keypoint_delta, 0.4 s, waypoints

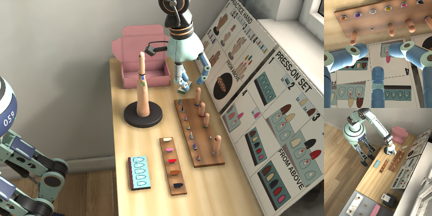R 88 523 776, 20 98 4, 51 -14 85, 33, tips 0 -24 147, 21 12 147, -21 12 146. Camera 747, 1 62 78, 100 -2 0

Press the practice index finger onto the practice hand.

R577621429497502509529490491t500500500i501500500m500500500
